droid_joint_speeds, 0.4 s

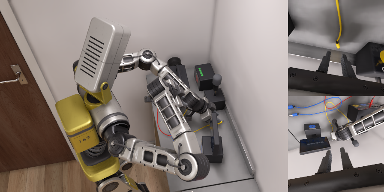R joints 127 56 -80 136 -79 90 -84, 340 -156 1206, 56 12 -82, 16 96 24, 24. L joints 84 -5 -106 70 -130 54 -108, 556 -133 917, 60 -24 -77, 37 93 0, 30. Torso joints 442. Base. Camera -77 -821 2186, 23 60 -77, 89 -44 -8

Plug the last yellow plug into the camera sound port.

[0.00, 0.00, 0.00, 0.00, 0.00, 0.00, 0.00, 0.78, -0.18, -0.14, -0.08, -0.35, -0.06, -0.17, -0.05, 0.73, 0.000, 0.000, 0.000, 0.000]
